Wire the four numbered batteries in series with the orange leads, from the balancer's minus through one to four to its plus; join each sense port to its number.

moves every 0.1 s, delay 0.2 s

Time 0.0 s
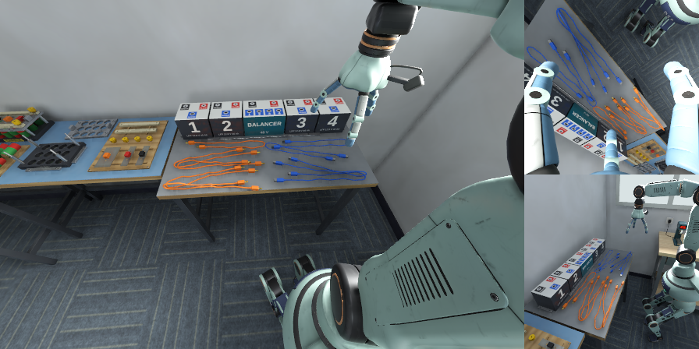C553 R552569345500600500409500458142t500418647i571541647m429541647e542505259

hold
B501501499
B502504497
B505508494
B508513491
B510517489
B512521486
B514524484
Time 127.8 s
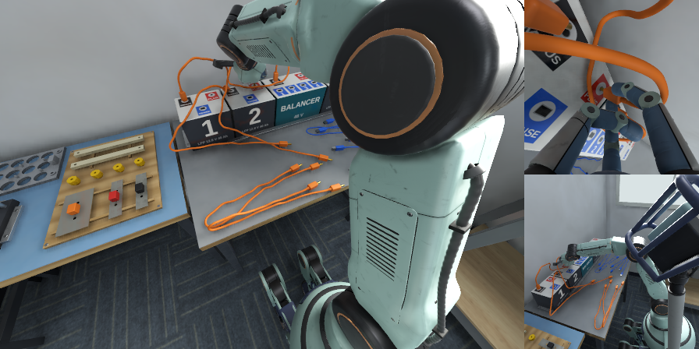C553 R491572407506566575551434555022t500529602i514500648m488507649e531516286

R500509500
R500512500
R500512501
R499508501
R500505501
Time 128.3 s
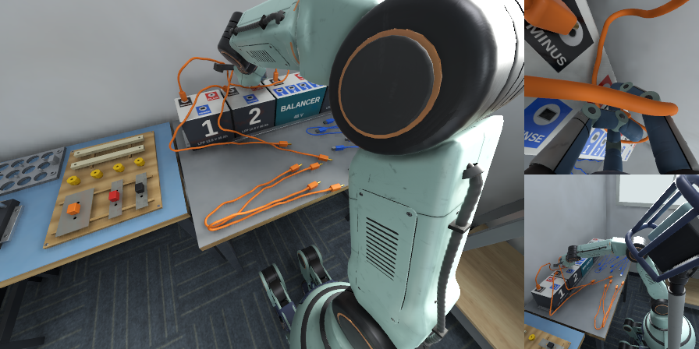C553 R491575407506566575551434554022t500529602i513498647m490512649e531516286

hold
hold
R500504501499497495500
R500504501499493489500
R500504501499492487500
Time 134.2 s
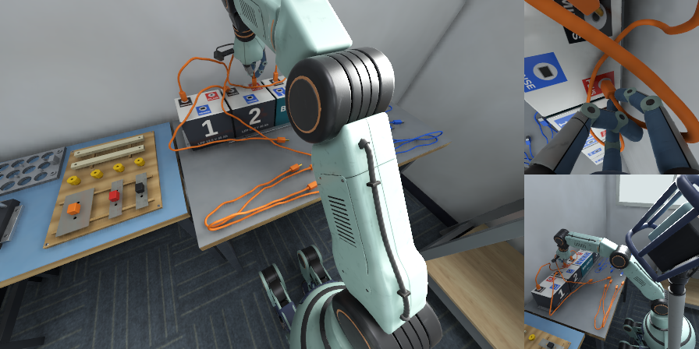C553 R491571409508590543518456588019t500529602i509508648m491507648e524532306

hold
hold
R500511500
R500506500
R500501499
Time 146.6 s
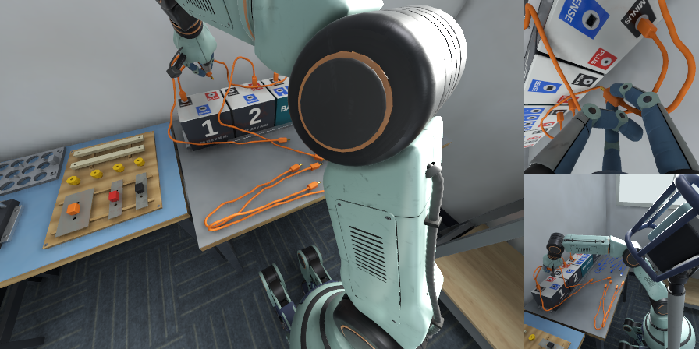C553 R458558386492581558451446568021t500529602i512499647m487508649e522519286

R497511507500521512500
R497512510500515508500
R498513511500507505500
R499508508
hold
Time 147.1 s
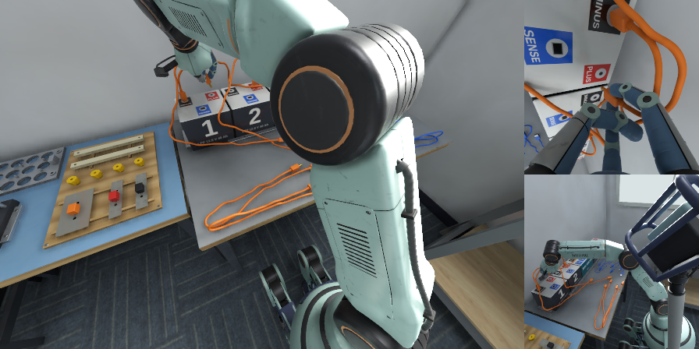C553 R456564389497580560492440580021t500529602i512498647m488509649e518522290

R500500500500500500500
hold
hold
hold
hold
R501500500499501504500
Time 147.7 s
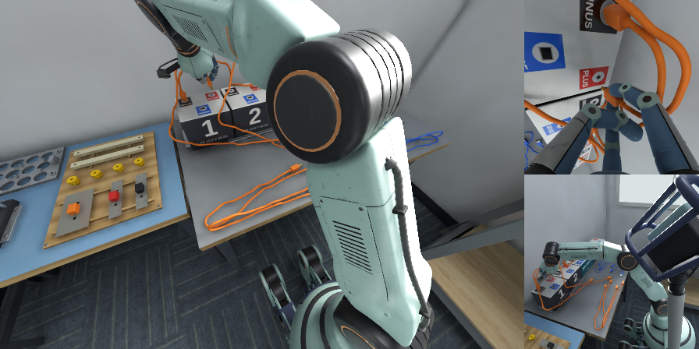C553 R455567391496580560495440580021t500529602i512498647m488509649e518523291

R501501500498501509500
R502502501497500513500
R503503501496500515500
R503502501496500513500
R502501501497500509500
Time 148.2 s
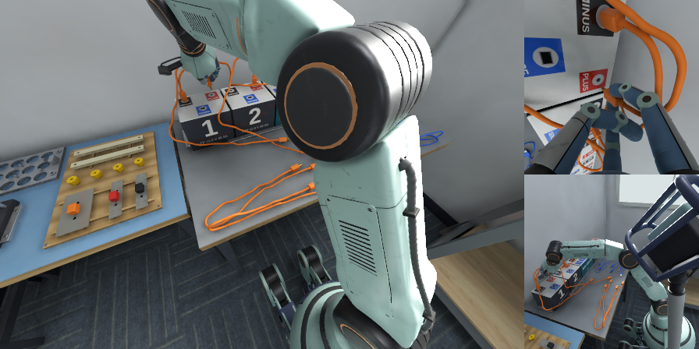C553 R455567391487581558502442582021t500529602i512498647m488509649e521521290

R501500501499500505500
hold
hold
hold
R500505500499500503500
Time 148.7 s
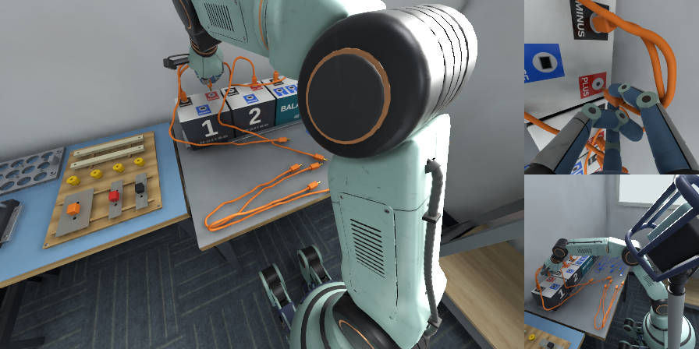C553 R456568392475580554511446584021t500529602i512497647m488510649e525519288

R501510499499501505500
R501510499
R500507500
R499505500
R500505500
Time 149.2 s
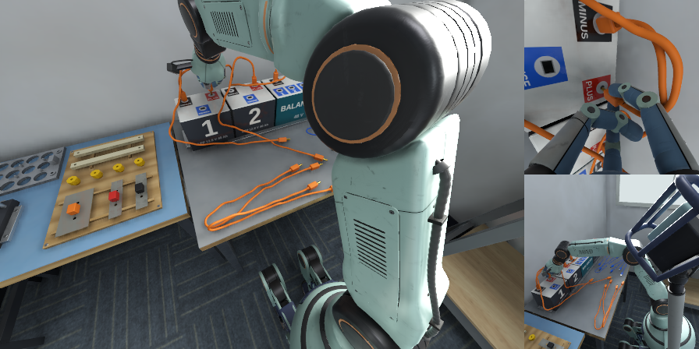C553 R456571392472579554514448584021t500529602i512497647m488510649e526519288

hold
hold
hold
R500505500
R500509500
R500511501
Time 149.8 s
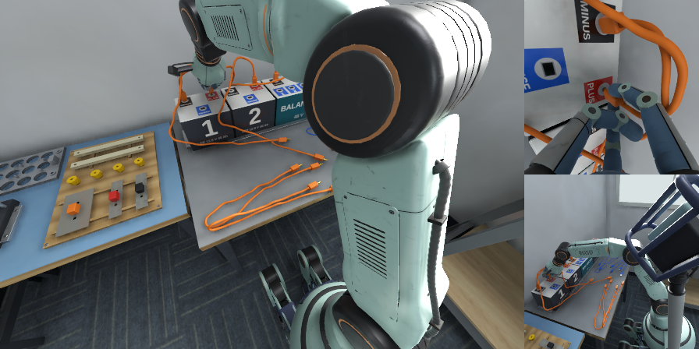C553 R456572392472579554514448584021t500529602i512497647m488510649e526519288

R500511501
R500510501
hold
hold
hold
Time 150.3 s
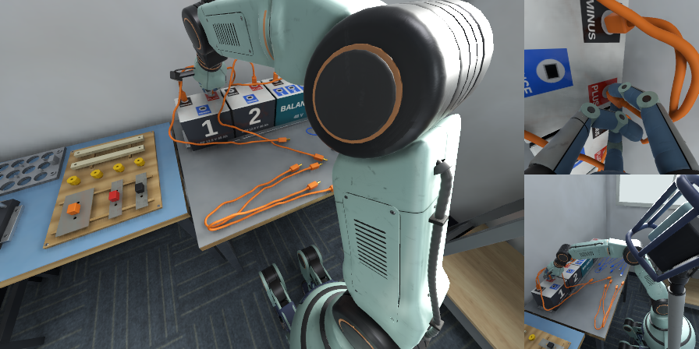C553 R456575392472579555514447584022t500529602i512497646m491513648e526518288

R500506501501494497500
R500506501503488495500
R500506501504486494500
R500506501505486494500
R500506501505486494500
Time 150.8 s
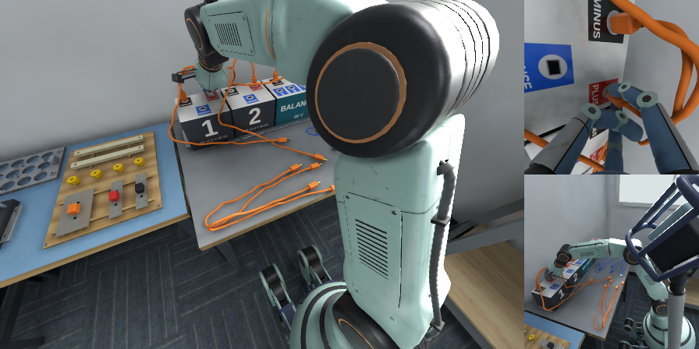C553 R456575392470578554505444583022t500529602i512497646m491513648e526518288

R500506502505486494500
R500506501505487493500
R500506501505487493500
R500506501505486494500
R501506501504486494500
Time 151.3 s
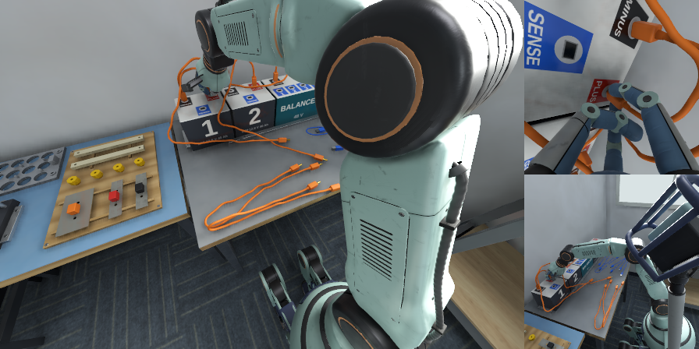C553 R456575392464576554478437574022t500529602i512498647m490512649e528517287

R500506502504486494500
R500506502505487494500
R500506501503492496500
hold
hold
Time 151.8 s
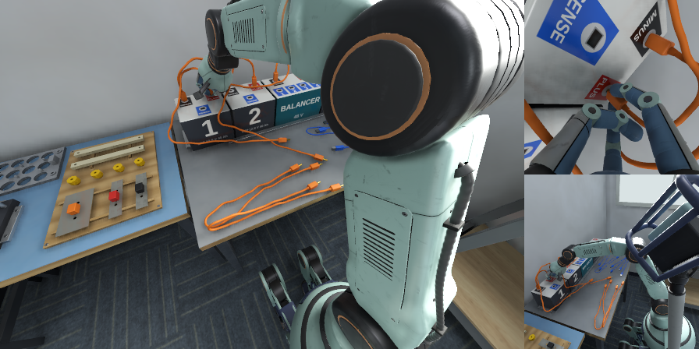C553 R456575392458574552455433559022t500529602i512499647m488511649e529517287

Ri505504500m497501499
Ri509505499m489506500
Ri509505499m490506499
Ri509505499m488507500
Ri508508500m496501499
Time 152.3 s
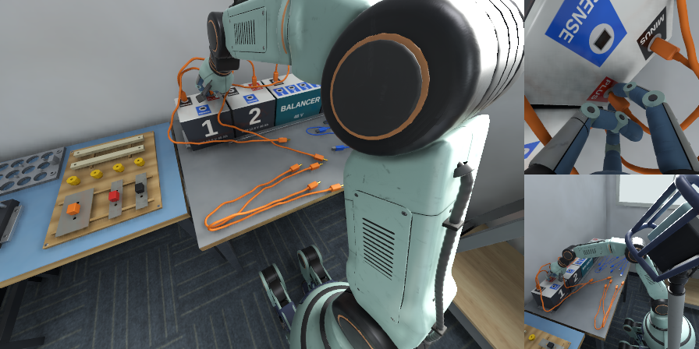C553 R457577392458575551453434558026t500529602i515502647m485512649e529517287

Ri504507501m499498499
Ri501506501m502496498
Ri499503501
hold
Ri499501500
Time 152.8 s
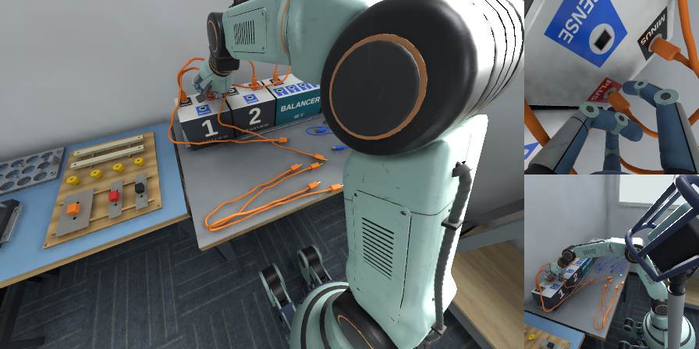C553 R457577392458575551453434558039t500529602i524512647m477514647e529517287

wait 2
R499497501497501498500
R498493501494504496500
R498490502492507495500
R498488502491508494500
R497486503490508493500
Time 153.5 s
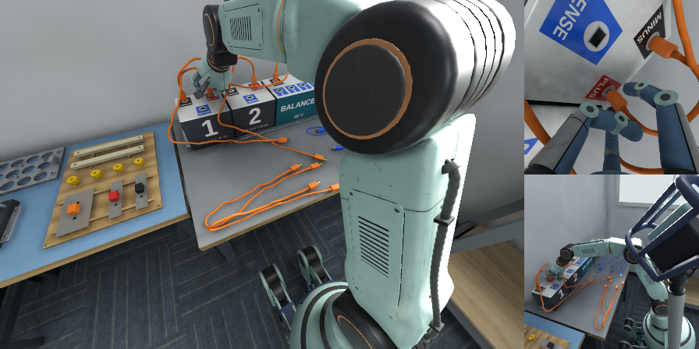C553 R456575392462578549452438562038t500529602i523513647m477514647e528518288

R497487503490508493500
R498490502492507495500
R499493501494505496500
R499496500
hold
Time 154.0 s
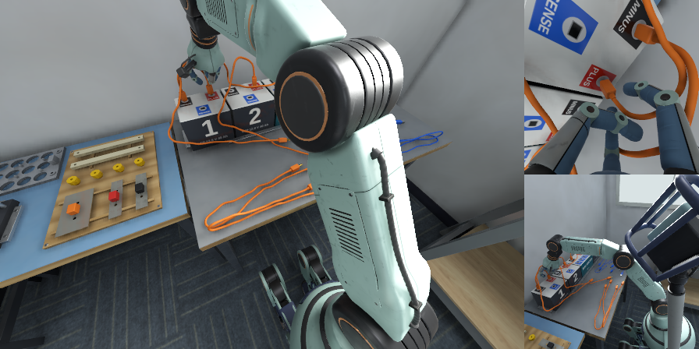C553 R456569393478589539456455578038t500529602i523513647m477514647e519527298

hold
hold
Ri491495500m509495500
Ri487493501m512492501
Ri487492500m513492500
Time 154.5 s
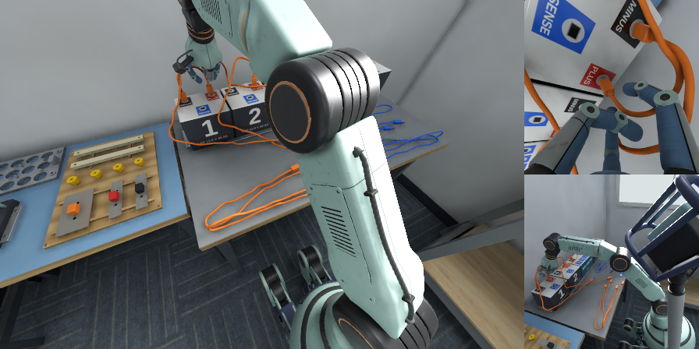C553 R456568393480591537457458580038t500529602i523513647m477513647e517530300

Ri490494499m510494499
hold
hold
Ri496499499
Ri494498498
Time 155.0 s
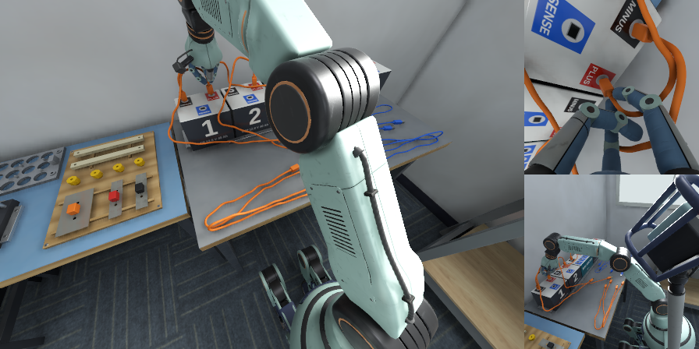C553 R456568393480591537457458580017t500528602i509505647m491505647e517530300

Ri492497497
Ri491497496m504499499
Ri490497496m507499498
Ri490497495m510498497
Ri489497494m512498496
R500505501i488497493m514498495
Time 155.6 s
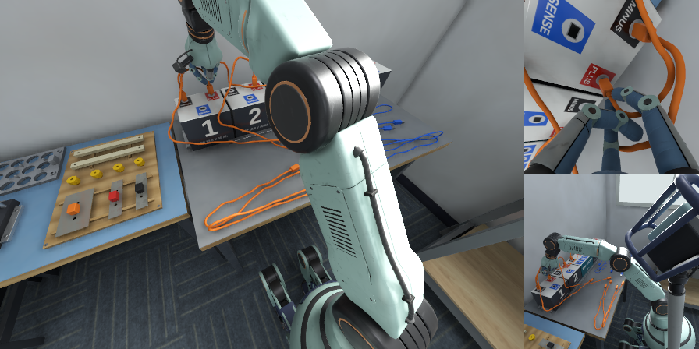C553 R456568393480591537457458580016t500529602i508504647m490504647e517530300

R500510501i487498492m516499493
R500513500i485498491m516498492
R500516500i482497490m516498491
R500519501
R499521501
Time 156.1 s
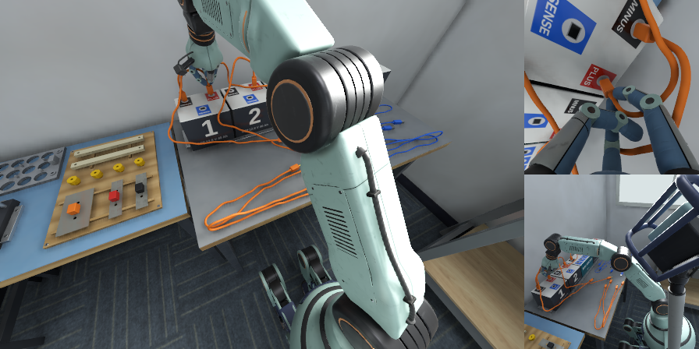C553 R456569393480590538457457580017t500529602i510505647m493506647e518529299

R499517501i497496500m501496500
Ri495492500m501491500
Ri493488500m502487500
Ri493484499m504483499
Ri493482498m507481497
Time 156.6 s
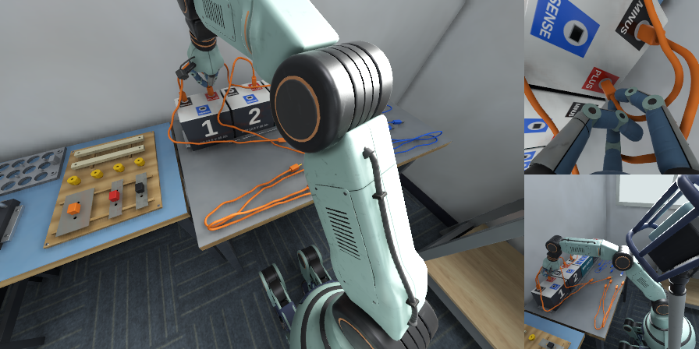C553 R456571393479590539458456579019t500529602i509508646m491509647e518528299

Ri493481495m510479493
R500516502
R500511501
R501506500
R501501499
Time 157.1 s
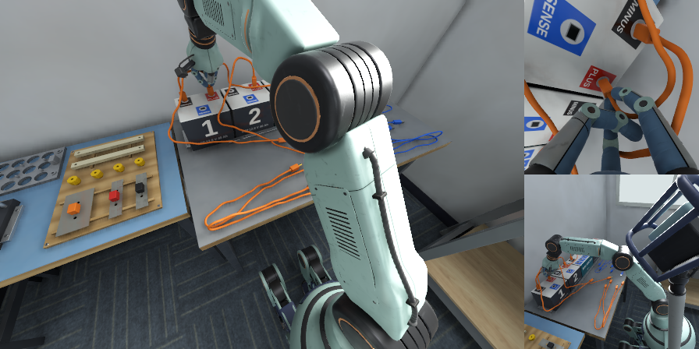C553 R455570393479589540458455579015t500529602i508503649m490503650e518528299

R501500498i501507498m502507497
R501501498i506516500m498517499
Ri504520499m498524499
Ri503516497m501514497
Ri497498498m502496498
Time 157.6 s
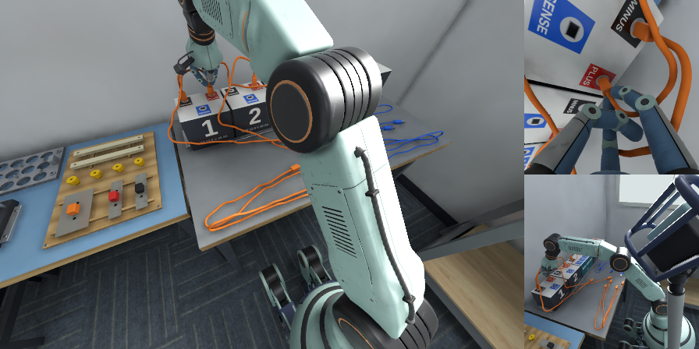C553 R456569393480591537457458580017t500529602i510505649m491504648e517530300

Ri496490499m503488499
Ri496489500m502488500
Ri497493499m502493500
Ri509502499m490503500
hold
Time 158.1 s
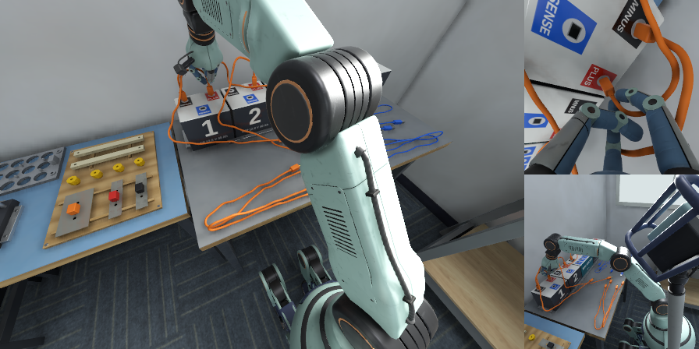C553 R456569393480591537457458580019t500529602i509509647m492508647e517530300

Ri509503500
hold
hold
Rm499500500
hold
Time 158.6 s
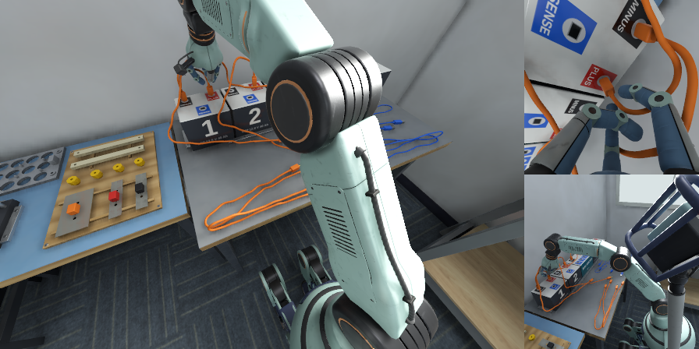C553 R456569393480591537457458580030t500529602i517510646m482511647e517530300

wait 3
R505494489
R511485479
R511468480
R508455487
R510451489
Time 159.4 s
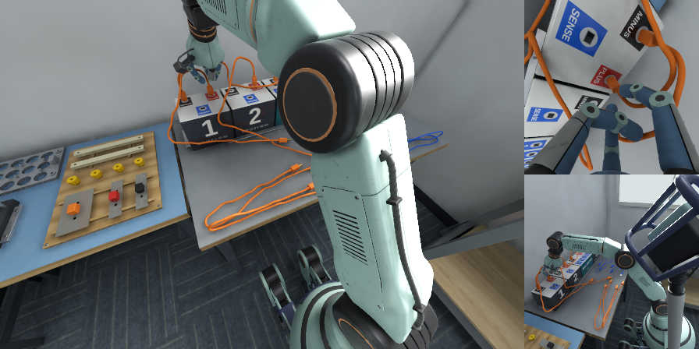C553 R459564387480591538457458580031t500529602i518510647m482510647e520525295

R514453486499499498500
R519462483497494493500
R523476481494487486500
R527492479492484482500
R529504478491483481500
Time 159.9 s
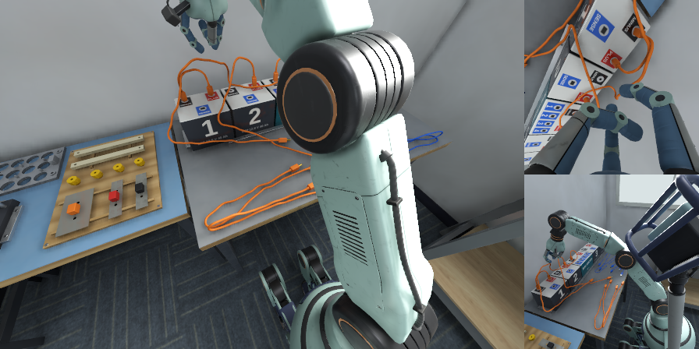C553 R467541379484593534449463578031t500529602i518510647m482510647e520525295

R529513479492482482500
R527521482492482482500
R525526484492483482500
R523529486492483481500
R522530488492483481500
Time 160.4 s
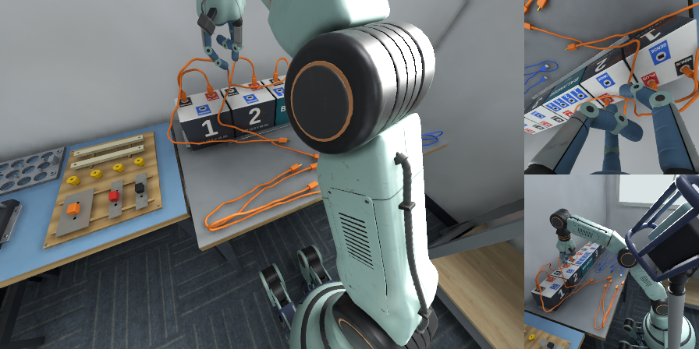C553 R481545369505598520421492561031t500529602i518510647m482510647e522523293

R520531490492483482500
R519533492492483482500
R518533494492483482500
R516534496492483482500
R515536497492483482500
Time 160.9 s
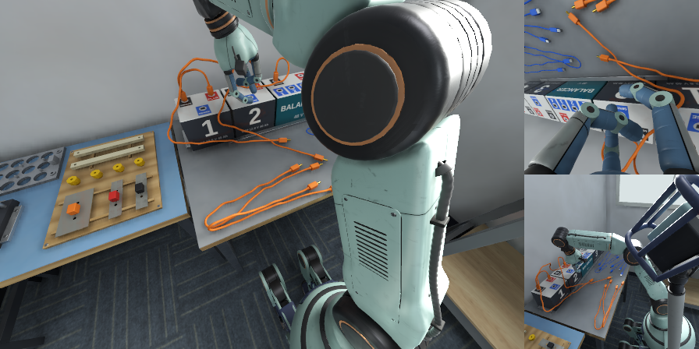C553 R495563363537592512409532527031t500529602i518510647m482510647e525518287

R514537499492483483500
R513537501493483483500
R511539505493483482500
R509538507493484484500
R507532509496491491500
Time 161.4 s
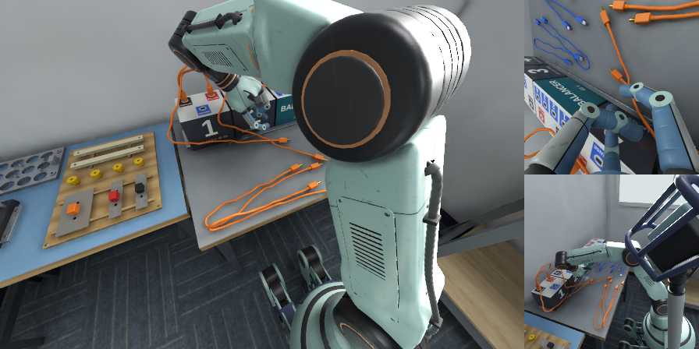C553 R504583362561577516423563492031t500529602i518510647m482510647e523519287

R505525509499497497500
R502515506
hold
hold
hold
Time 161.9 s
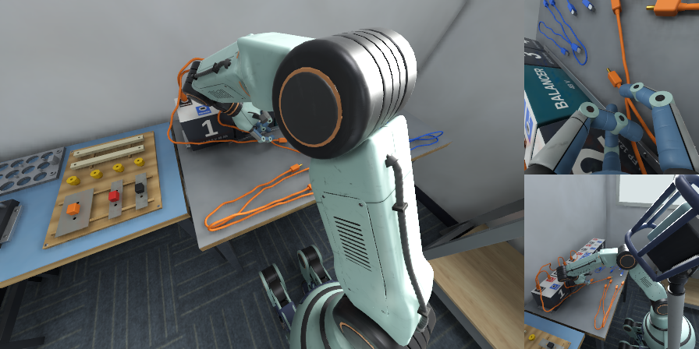C553 R507596366568570520433571480031t500529602i518510647m482510647e519524292

R508504502
R516509504
R521515505
R522519505
R517519504
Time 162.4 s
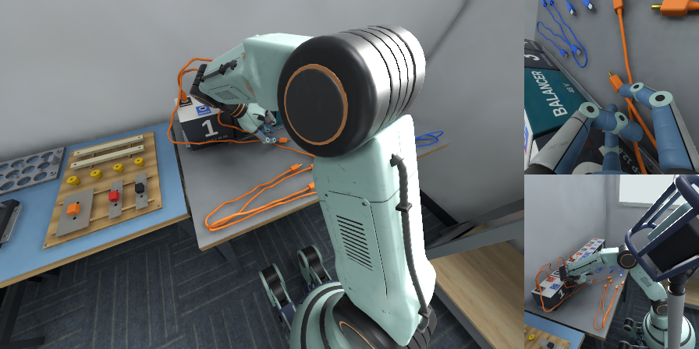C553 R511599368568571520432571481031t500529602i518510647m482510647e520523292

R510516502
R504509501
R501503500
hold
hold
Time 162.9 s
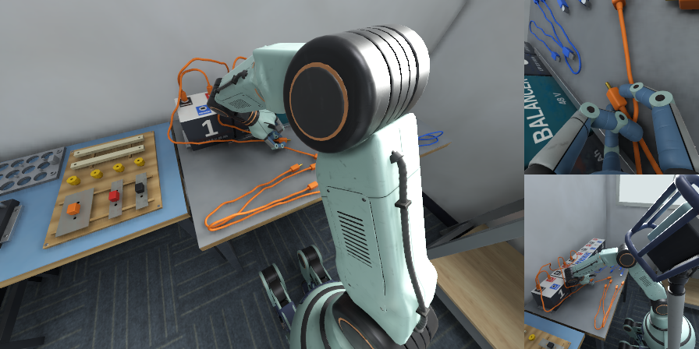C553 R517606369568571520432571480031t500529602i518510646m482510647e522523294

Ri491496500m508495500
R500501501500501500500i488494499m512493499
Ri487494498m513493497
R500500500500500500500i485494496m515493495
Ri482496493m517494493
